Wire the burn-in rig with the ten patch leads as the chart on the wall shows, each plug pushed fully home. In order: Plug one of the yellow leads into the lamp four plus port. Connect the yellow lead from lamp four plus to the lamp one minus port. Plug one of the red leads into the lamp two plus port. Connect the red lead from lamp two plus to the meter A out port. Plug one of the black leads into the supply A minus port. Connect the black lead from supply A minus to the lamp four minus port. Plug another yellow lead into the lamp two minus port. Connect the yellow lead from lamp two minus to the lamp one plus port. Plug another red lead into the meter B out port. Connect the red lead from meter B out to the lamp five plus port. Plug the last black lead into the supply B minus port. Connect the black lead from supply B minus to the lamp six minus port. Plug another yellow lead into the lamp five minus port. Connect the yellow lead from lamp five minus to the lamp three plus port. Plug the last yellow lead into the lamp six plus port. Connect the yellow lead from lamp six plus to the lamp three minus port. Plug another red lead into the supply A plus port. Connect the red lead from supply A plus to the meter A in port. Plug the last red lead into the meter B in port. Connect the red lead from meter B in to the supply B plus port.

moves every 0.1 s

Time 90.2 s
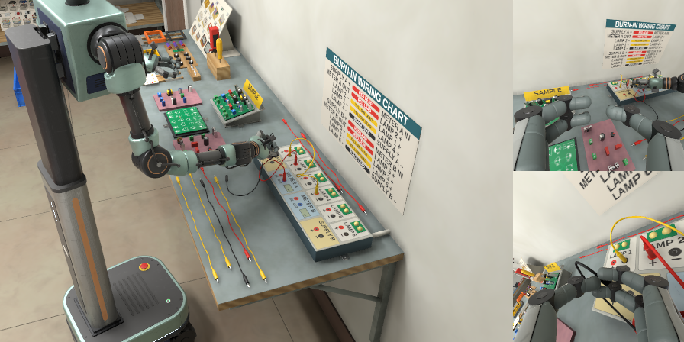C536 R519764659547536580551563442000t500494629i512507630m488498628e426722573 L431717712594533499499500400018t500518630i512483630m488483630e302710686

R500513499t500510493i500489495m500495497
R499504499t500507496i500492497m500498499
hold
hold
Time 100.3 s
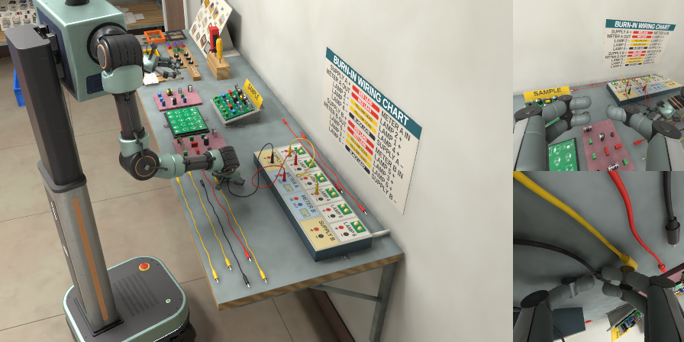C536 R478796646497581559409474531007t500487630i512511631m488511631e417722571 L431717712594533499499500400018t500518630i512483630m488483630e302710686

R496503500t500504500i500495500m500495500
Rt500504500i500495500m500495500
Rt500500499i500500501m500498500
Rt500505496i500496498m500497498
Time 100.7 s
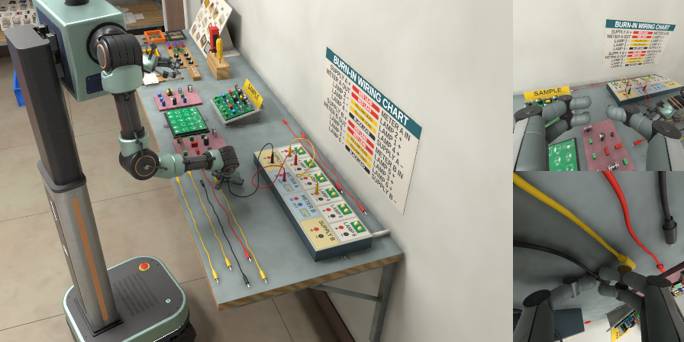C536 R478796646496581559409473531002t500488630i512509630m488506631e417722572 L431717712594533499499500400018t500518630i512483630m488483630e302710686

Rt500511492i500491495m500493495
R499502499t500515489i500488493m500490492
R498497498t500514490i500487493m500492494
R498491498t500515490i500485492m500494497
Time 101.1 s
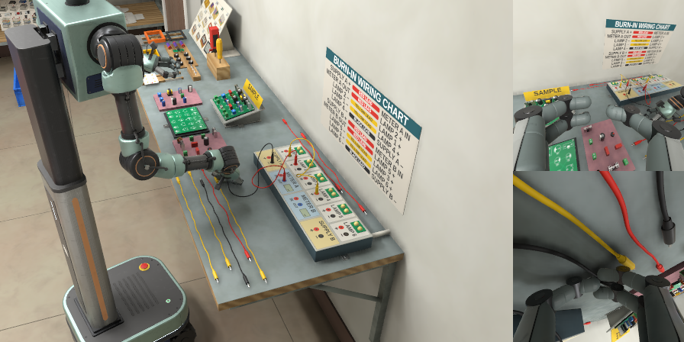C536 R477796646496581558409472531000t500493627i512507628m488500626e417722571 L431717712594533499499500400018t500518630i512483630m488483630e302710686

R499482499t500511493i500489495m500495498
R500478500t500508496i500492497m500498500
R499479500t500504498i500494499m500500501
R499482500t500505498
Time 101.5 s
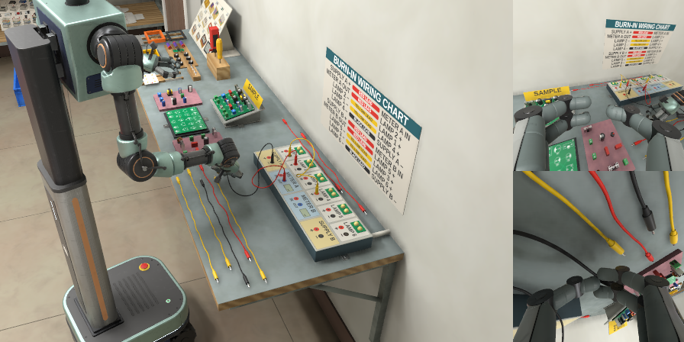C536 R477788646496581559409473532000t500493628i512507630m488501627e415722569 L431717712594533499499500400018t500518630i512483630m488483630e302710686

R499489499t500505497m500499500
Rt500506496i500493497
hold
R500499500
hold
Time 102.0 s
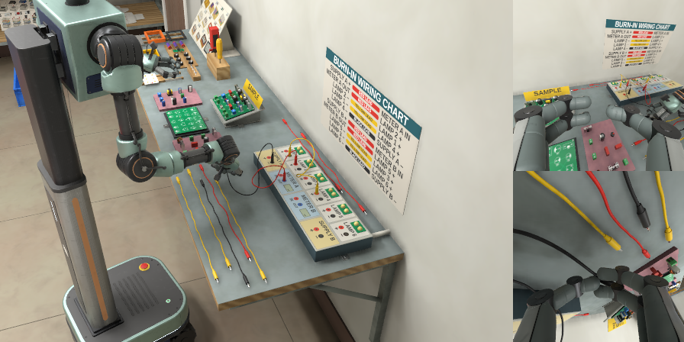C536 R477786646496581559409472531000t500493629i512506630m488501628e415722568 L431717712594533499499500400018t500518630i512483630m488483630e302710686

hold
hold
R500500500
hold
R500499500
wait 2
R501486498
R503472497
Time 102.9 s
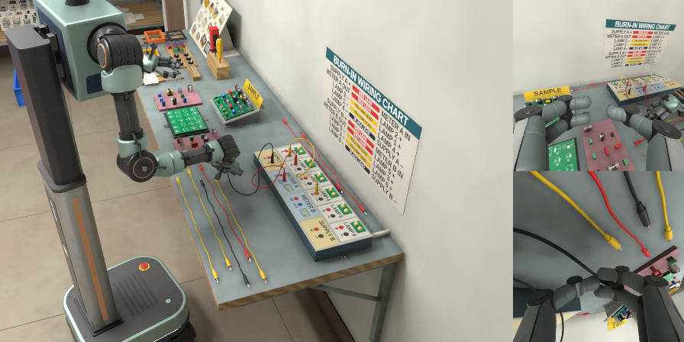C536 R478786646496581559409472532000t500493629i512506630m488501628e416722568 L431717712594533499499500400018t500518630i512483630m488483630e302710686

R508459493
R515453489499499499500
R524452483493497494500t500507495i500492496m500497499
R530455480487495488500t500509494i500491495m500496498
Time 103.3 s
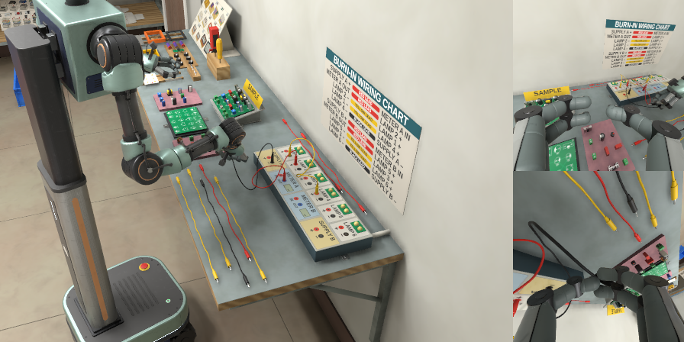C536 R484766641498583555408477531000t500493629i512506630m488501628e422720561 L431717712594533499499500400018t500518630i512483630m488483630e302710686

R535461478482493483500t500510493i500490494m500495497
R540466476479491480500t500512492i500489494m500494497
R542473475477491479500t500513491i500487493m500493496
R544478474475490478500t500514489i500486492m500492495
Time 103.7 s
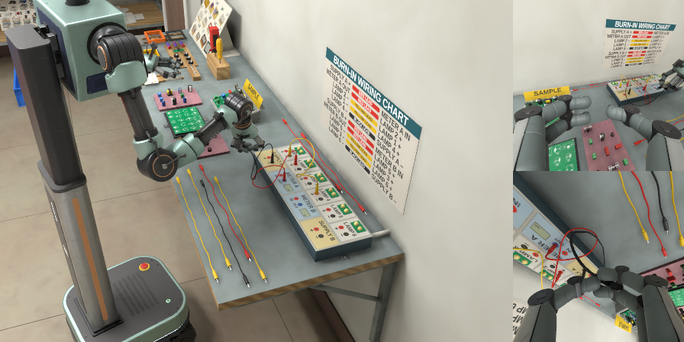C536 R498753632513593535403505524000t500494629i512506630m488500628e433718563 L431717712594533499499500400018t500518630i512483630m488483630e302710686

R544483475475489478500t500514489m500492495
R542489477475489478500i500485492
R543494477475489477500m500492495
R543497478475489477500
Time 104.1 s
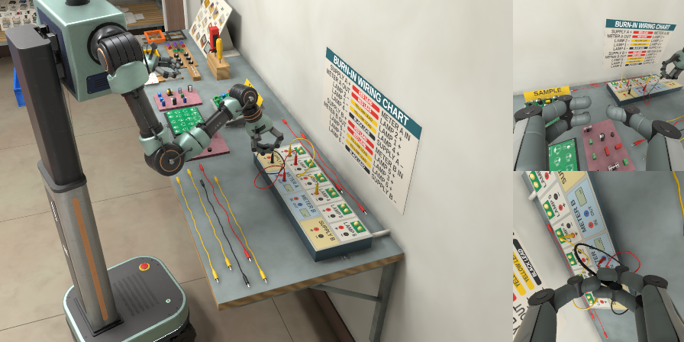C536 R520747620543590502410543498000t500494629i512506630m488499628e435719572 L431717712594533499499500400018t500518630i512483630m488483630e302710686

R544501478475488477500
R544506479475487477500
R544511480476487477500
R545517481476487476500
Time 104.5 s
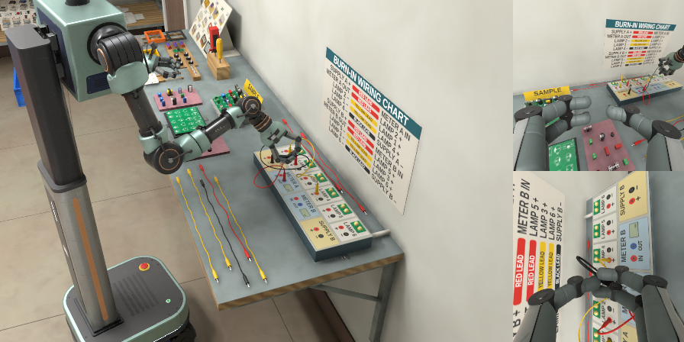C536 R539748611570570484430562465000t500494629i512506630m488499628e434720575 L431717712594533499499500400018t500518630i512483630m488483630e302710686

R545524483477487476500
R542531486478487478500
R533535491484489484500
R524537495489492490500
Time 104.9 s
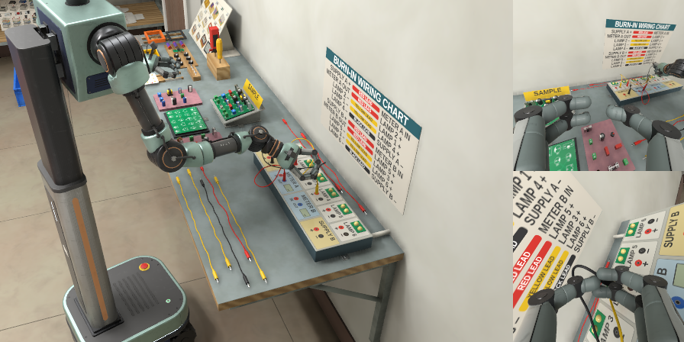C536 R556757605588543480455565438000t500494629i512506630m488499628e437719577 L431717712594533499499500400018t500518630i512483630m488483630e302710686

R512532498495496495500
R504527500
R500515501500499500500t500514490i500486492m500493495
R499505500t500510493i500489495m500496498
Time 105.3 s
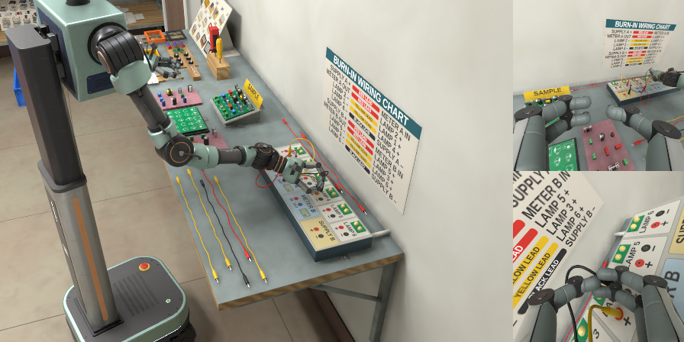C536 R561769604592536482462563432000t500494629i512506630m488499628e442718582 L431717712594533499499500400018t500518630i512483630m488483630e302710686

Rt500507495i500492496m500499499
Ri500492496
R499500500500500499500t500507495
R500503499501500496500
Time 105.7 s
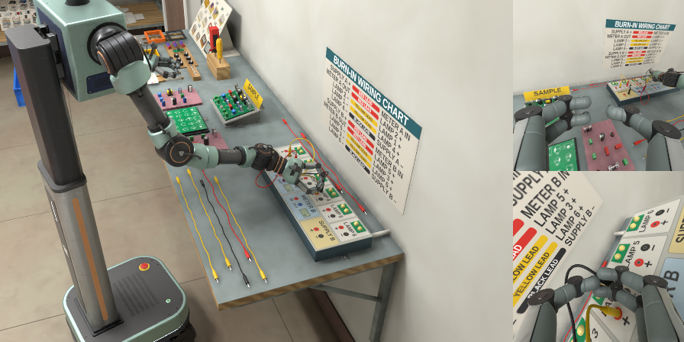C536 R561770604592536482462563432000t500493629i512506631m488500629e442718582 L431717712594533499499500400018t500518630i512483630m488483630e302710686

R500506500501501493500
R500507500
R499506500500500498500
R499505499
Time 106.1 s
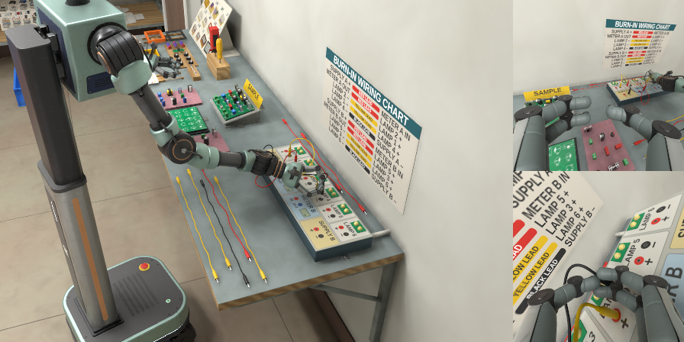C536 R562772604594530482466566433000t500493629i512506631m488500629e443717585 L431717712594533499499500400018t500518630i512483630m488483630e302710686

R499506499
R499506499
R499506500t500508494i500491495m500497498
Rt500510493i500490494m500496497
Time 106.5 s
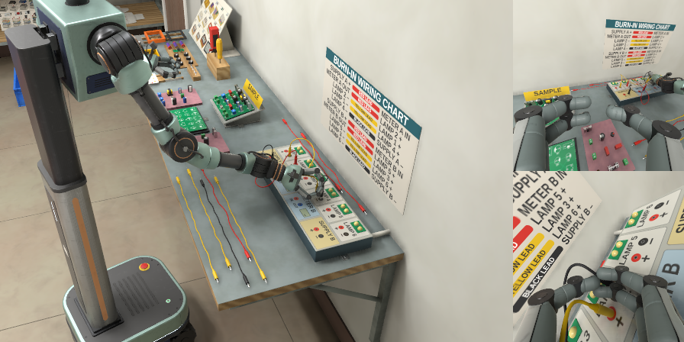C536 R561775604594529482467566433000t500493629i512506631m488500628e445716586 L431717712594533499499500400018t500518630i512483630m488483630e302710686

R499503499t500511492i500489494m500494497
Rt500513491i500487493m500493496
Rt500514490i500486492m500492495
R499502498501500501500t500516488i500485491m500492494
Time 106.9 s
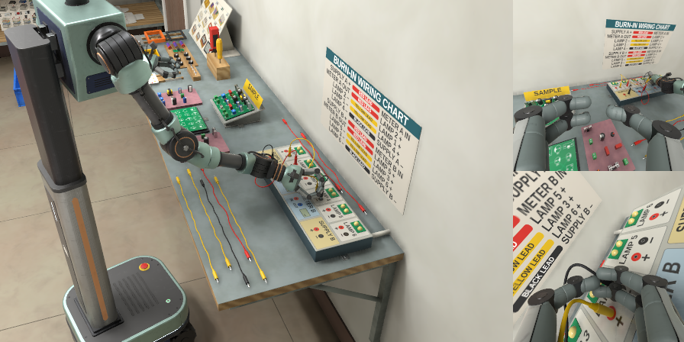C536 R562775604594529482466566433000t500493630i512506631m488499629e445716586 L431717712594533499499500400018t500518630i512483630m488483630e302710686

R499502498501500507500m500492494
R499503498502500513500
R498503499503500516500m500492494
R497503499504500518500
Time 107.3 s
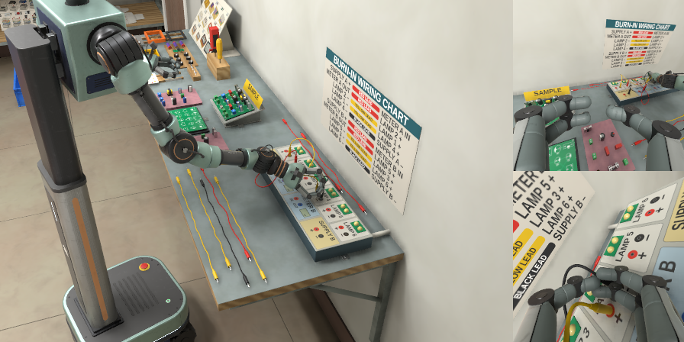C536 R562776604589543483457562435000t500493630i512506631m488498628e445717583 L431717712594533499499500400018t500518630i512483630m488483630e302710686

R497503499504500518500
R496505499502499513500
R496509498
R495512498
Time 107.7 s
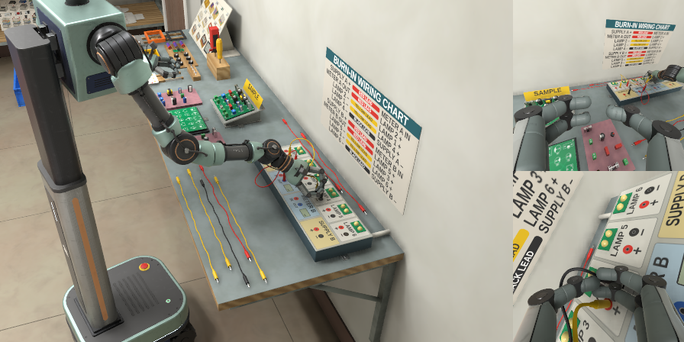C536 R561776604580558485448557436000t500493630i512505631m488498628e447716581 L431717712594533499499500400018t500518630i512483630m488483630e302710686

R495515497
R496517497
R496517497
hold
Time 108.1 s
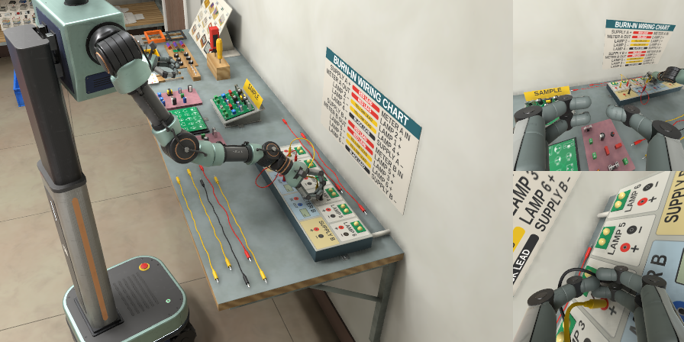C536 R561778604581557485448557436000t500493629i512505630m488498628e447716582 L430717712595533499499500400018t500518630i512483630m488483630e302710686

R497513498
hold
hold
R498505499500500501500
R499499500500500500500i500486492
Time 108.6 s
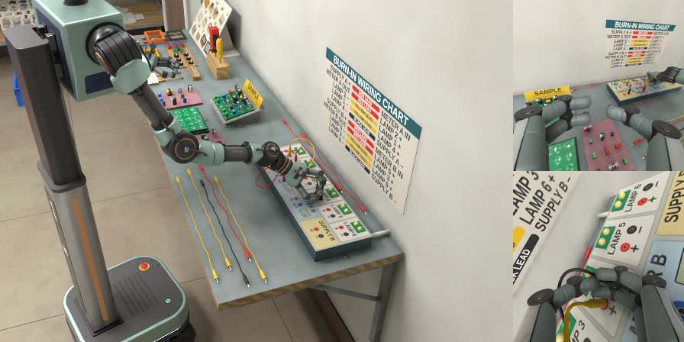C536 R561778604581557485448557436000t500493629i512505630m488498628e447716582 L430717712595533499499500400018t500518630i512483630m488483630e302710686

R500498500t500510492i500492495m500499497
Rt500498497i500503498m500510500
Rt500490500i500510500m500512501
Rt500488501i500512500m500516502
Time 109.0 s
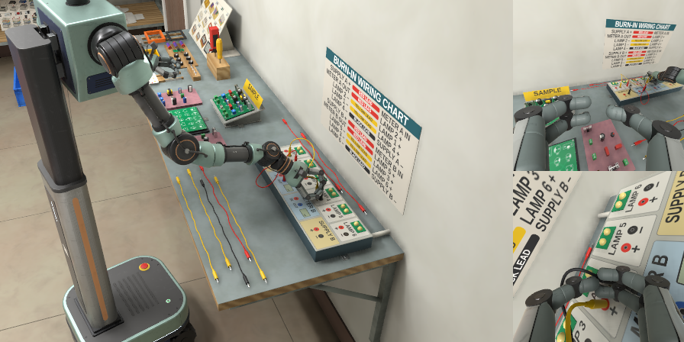C536 R561778604581557485448557436000t500491628i512508629m488505628e446716581 L431717712594533499499500400018t500518630i512483630m488483630e302710686

Rt500488502i500511501m500512503
Rt500495501i500505501
Ri500501500m500504501
Ri500499500
R499498500
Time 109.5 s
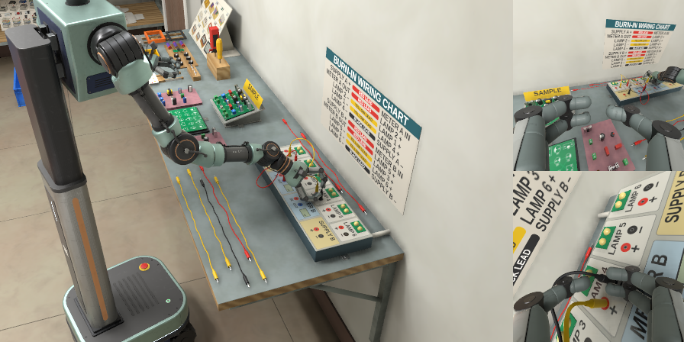C536 R561778604581557485448557436019t500481630i512518631m488516630e446716581 L431717712594533499499500400018t500518630i512483630m488483630e302710686

R498498500
hold
R497499500t500501500
R496498500
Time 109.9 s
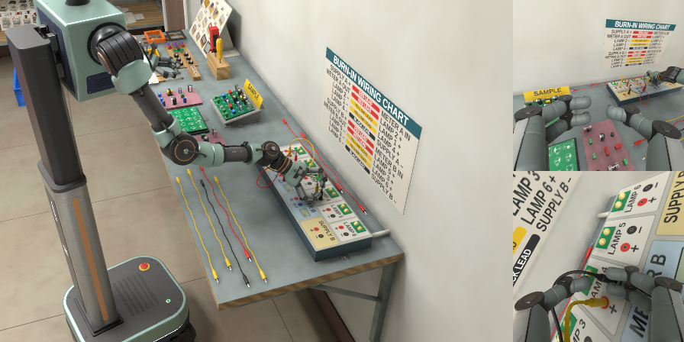C536 R560778604581557485448557436018t500481630i512517630m488517631e445716581 L431717712594533499499500400018t500518630i512483630m488483630e302710686

R493495501
R486484502
R478473502
R470462501502502500500
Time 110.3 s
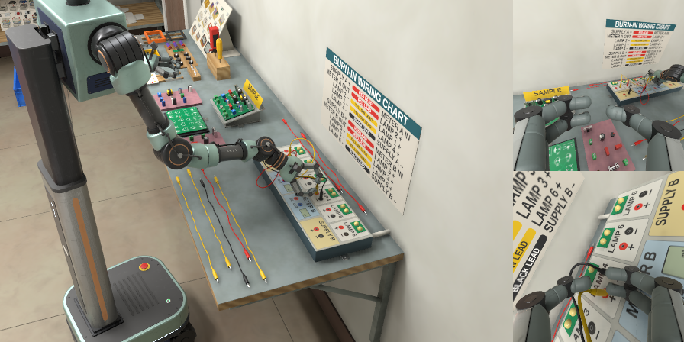C536 R555772605581557485448557436018t500482630i512517630m488517631e440718577 L431717712594533499499500400018t500518630i512483630m488483630e302710686

R464457497505506501500
R462464484513517503500
R464475471520528504500
R468484464523534503500
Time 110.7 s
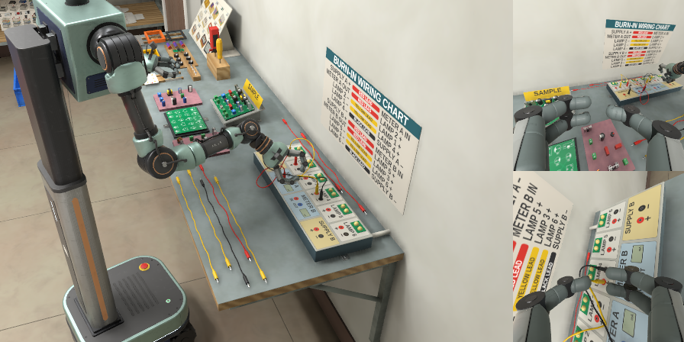C536 R540758599575563479435564459018t500482630i512517630m488517631e430720567 L431717712594533499499500400018t500518630i512483630m488483630e302710686

R471490461524537502500
R475495461522538500500
R477498461521540498500
R478500462519540495500
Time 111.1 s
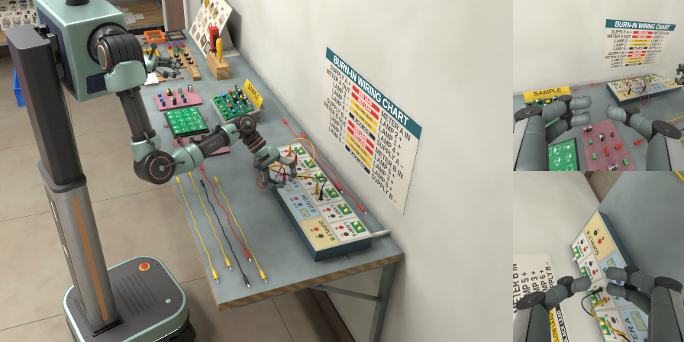C536 R528755584559572465429568519018t500482630i512517630m488517631e431716555 L431717712594533499499500400018t500518630i512483630m488483630e302710686

R480502464517539493500
R482504465516539492500
R484506466515539490500
R484508466515539488500
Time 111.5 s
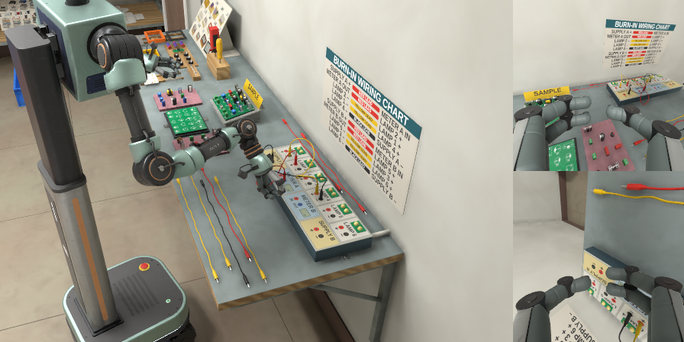C536 R520757569545576453462564567018t500482630i512517630m488517631e432711546 L431717712594533499499500400018t500518630i512483630m488483630e302710686

R486508467514539486500
R486509467513539485500
R487511469513538483500
R489512472512537482500
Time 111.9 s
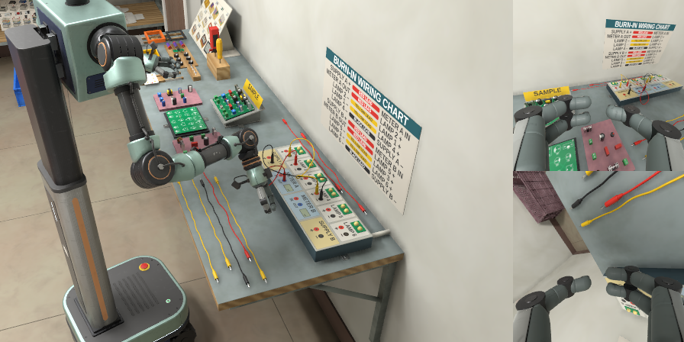C536 R514762555534577446518551584018t500482630i512517630m488517631e433706537 L431717712594533499499500400018t500518630i512483630m488483630e302710686

R490513472512537481500
R491514473512537480500
R491516472512537480500
R493518474512536479500
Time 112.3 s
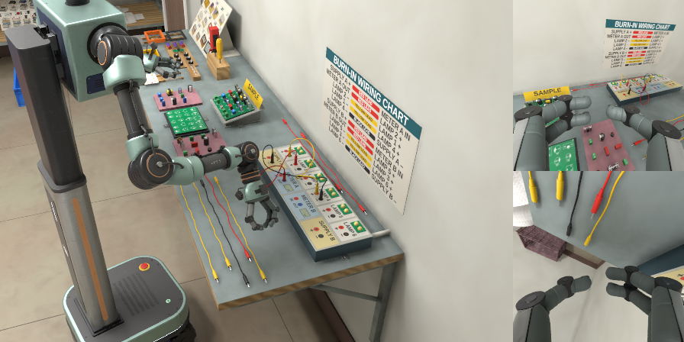C536 R510768544526578443570525567018t500482630i512517630m488517631e434701531 L431717712594533499499500400018t500518630i512483630m488483630e302710686

R493520475512536479500
R494521477511535479500
R494522477510534479500
R494524479510532480500
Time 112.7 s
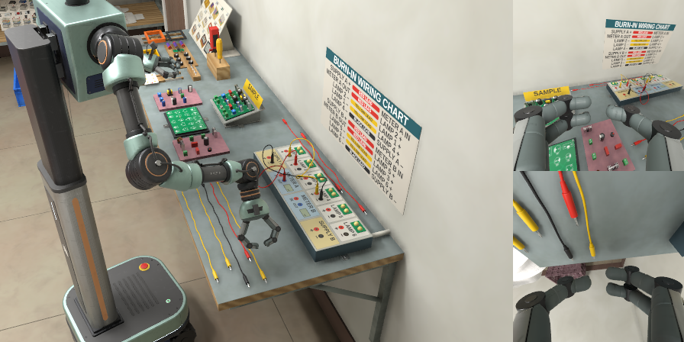C536 R508777533521580443597491524018t500482630i512517630m488517631e433699529 L431717712594533499499500400018t500518630i512483630m488483630e302710686

R495525483509528483500
R498525489506519488500
R501524495503509494500
R501515498501503498500
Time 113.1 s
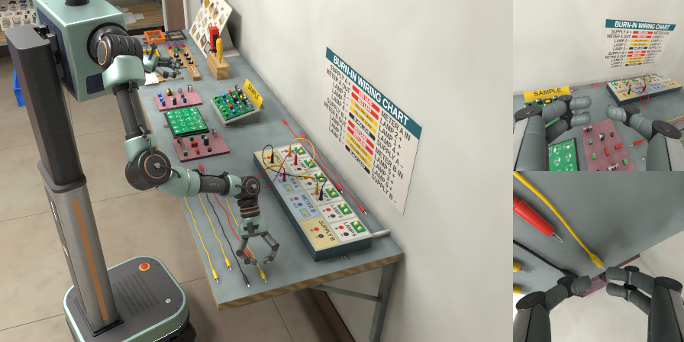C536 R507788528519581445596473494018t500482630i512517630m488517631e432703533 L431717712594533499499500400018t500518630i512483630m488483630e302710686

hold
R499499500
hold
hold
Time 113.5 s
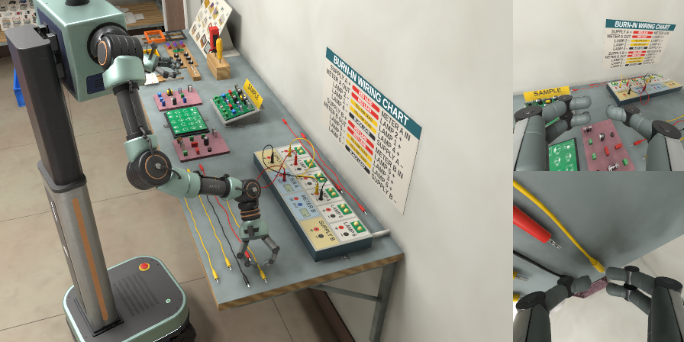C536 R507790528519581445596473493018t500482630i512517630m488517631e432704534 L431717712594533499499500400018t500518630i512483630m488483630e302710686

hold
R499507499
R499514498
R498515499
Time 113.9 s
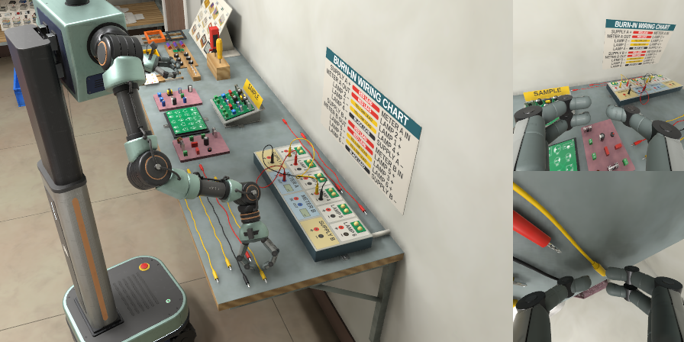C536 R507793527519581445596473493018t500482630i512517630m488517631e432705536 L431717712594533499499500400018t500518630i512483630m488483630e302710686

R499511500
R499508500
R500505500
hold
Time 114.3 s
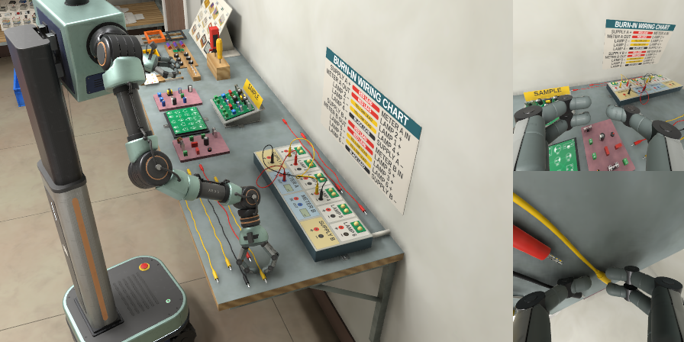C536 R507796527519581444596473493017t500483629i512517630m488517631e432707538 L431717712594533499499500400018t500518630i512483630m488483630e302710686

R500504500500500499500t500504501i500495500m500495500
Rt500504501
Rt500504501i500495500m500495500
Rt500504500i500495500m500495500
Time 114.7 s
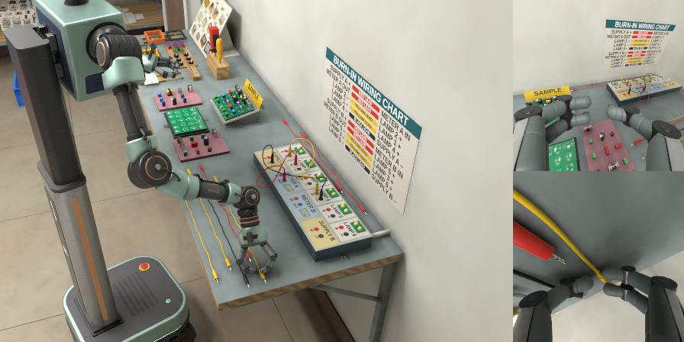C536 R506796528518581444596474493010t500485629i512513630m488513631e432707538 L430717712595533499499500400018t500518630i512483630m488483630e302710686

Rt500504500i500495500m500495500
Rt500504500i500495500m500495500
Rt500504500i500495500m500495500
Rt500504500i500495501m500496500
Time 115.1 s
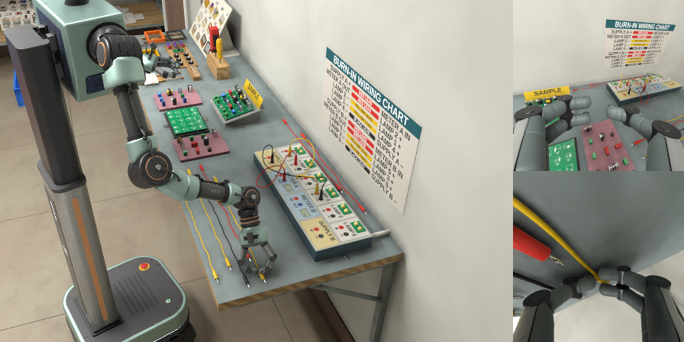C536 R507796527519581444596473493002t500489630i512508630m488508631e432707538 L431717712594533499499500400018t500518630i512483630m488483630e302710686

Rt500500499i500501501m500499500
Rt500506496i500497498m500496497
Rt500511491i500492495m500492494
Rt500515489i500488493m500489492
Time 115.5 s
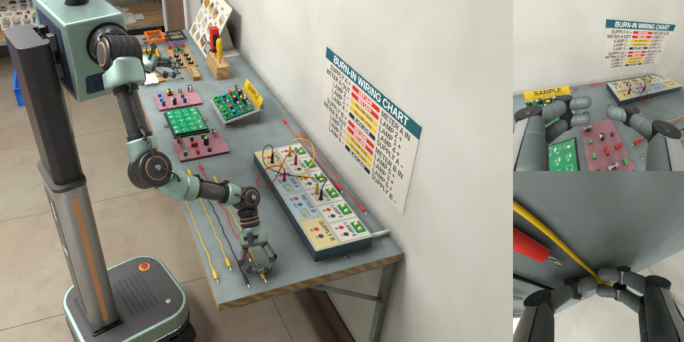C536 R507796527519581445596472493000t500490629i512508629m488504629e432707538 L431717712594533499499500400018t500518630i512483630m488483630e302710686

R500499500i500487494
R499493501t500512492m500493496
R499486500
R499479500t500509494i500490496m500496498
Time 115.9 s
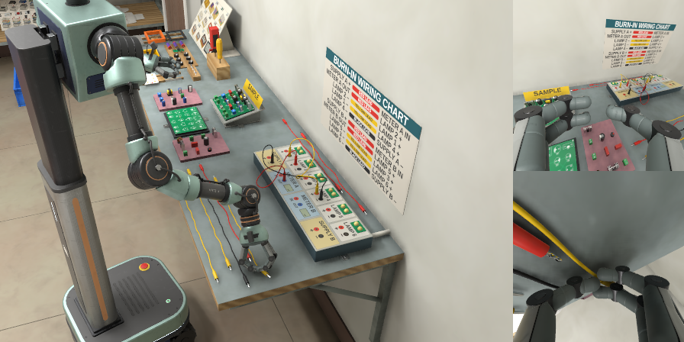C536 R507794527520581445596472493000t500493627i512506629m488500627e432706536 L431717712594533499499500400018t500518630i512483630m488483630e302710686

R498478500t500506496i500492497m500498499
R499480500t500505497i500493498m500499500
R499486500
R500492500
